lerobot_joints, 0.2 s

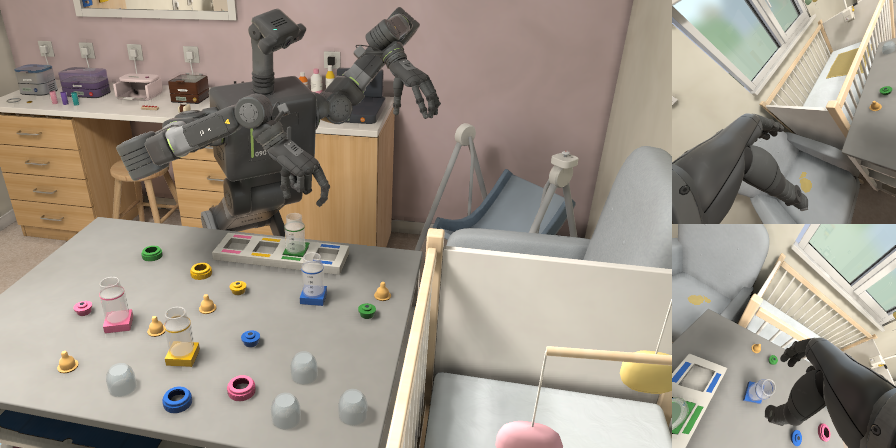R joints 109 36 -73 91 88 -77 17, 560 -96 253, 0 0 -100, 76 65 0, 71, tips 15 4 124, 24 90 125, 6 89 125, -10 41 66, -21 39 59. L joints 19 129 27 126 102 -67 63, 401 288 346, 17 4 -98, -96 -20 -17, 96, tips 15 12 123, 21 -106 124, 4 -106 125, -13 -107 122, -28 -104 102. Torso joints 186. Base. Camera 1711 -570 848, -79 38 -47, 44 90 -2
{"right_j1.pos": 108.7, "right_j2.pos": 36.4, "right_j3.pos": -72.6, "right_j4.pos": 91.4, "right_j5.pos": 88.3, "right_j6.pos": -77.1, "right_j7.pos": 16.7, "right_grip.pos": 74, "right_thumb_x.pos": 14.9, "right_thumb_y.pos": 3.8, "right_thumb_z.pos": 123.8, "right_index_x.pos": 23.6, "right_index_y.pos": 89.5, "right_index_z.pos": 125.1, "right_middle_x.pos": 5.9, "right_middle_y.pos": 89.3, "right_middle_z.pos": 124.7, "right_ring_x.pos": -9.8, "right_ring_y.pos": 40.6, "right_ring_z.pos": 65.6, "right_little_x.pos": -21.0, "right_little_y.pos": 39.2, "right_little_z.pos": 59.2, "left_j1.pos": 19.3, "left_j2.pos": 129.1, "left_j3.pos": 26.8, "left_j4.pos": 125.6, "left_j5.pos": 102.4, "left_j6.pos": -67.3, "left_j7.pos": 62.7, "left_grip.pos": 100, "left_thumb_x.pos": 15.0, "left_thumb_y.pos": 12.0, "left_thumb_z.pos": 123.1, "left_index_x.pos": 21.1, "left_index_y.pos": -105.6, "left_index_z.pos": 124.2, "left_middle_x.pos": 4.0, "left_middle_y.pos": -106.2, "left_middle_z.pos": 125.3, "left_ring_x.pos": -12.6, "left_ring_y.pos": -106.9, "left_ring_z.pos": 121.5, "left_little_x.pos": -28.2, "left_little_y.pos": -104.4, "left_little_z.pos": 102.2, "t1.pos": 185.5, "forward.pos": 0.0, "left.pos": 0.0, "turn_left.pos": 0.0}

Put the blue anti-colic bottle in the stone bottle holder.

{"right_j1.pos": 107.0, "right_j2.pos": 36.5, "right_j3.pos": -72.2, "right_j4.pos": 90.3, "right_j5.pos": 89.4, "right_j6.pos": -75.9, "right_j7.pos": 11.5, "right_grip.pos": 72, "right_thumb_x.pos": 14.9, "right_thumb_y.pos": 3.9, "right_thumb_z.pos": 123.8, "right_index_x.pos": 23.6, "right_index_y.pos": 88.6, "right_index_z.pos": 125.1, "right_middle_x.pos": 5.9, "right_middle_y.pos": 89.2, "right_middle_z.pos": 124.7, "right_ring_x.pos": -9.8, "right_ring_y.pos": 40.6, "right_ring_z.pos": 65.6, "right_little_x.pos": -21.5, "right_little_y.pos": 39.2, "right_little_z.pos": 58.6, "left_j1.pos": 19.3, "left_j2.pos": 129.1, "left_j3.pos": 26.8, "left_j4.pos": 125.6, "left_j5.pos": 102.4, "left_j6.pos": -67.3, "left_j7.pos": 62.7, "left_grip.pos": 100, "left_thumb_x.pos": 15.0, "left_thumb_y.pos": 12.0, "left_thumb_z.pos": 123.1, "left_index_x.pos": 21.1, "left_index_y.pos": -105.6, "left_index_z.pos": 124.2, "left_middle_x.pos": 4.0, "left_middle_y.pos": -106.2, "left_middle_z.pos": 125.3, "left_ring_x.pos": -12.6, "left_ring_y.pos": -106.9, "left_ring_z.pos": 121.5, "left_little_x.pos": -28.2, "left_little_y.pos": -104.4, "left_little_z.pos": 102.2, "t1.pos": 185.5, "forward.pos": 0.0, "left.pos": 0.1, "turn_left.pos": 0.0}
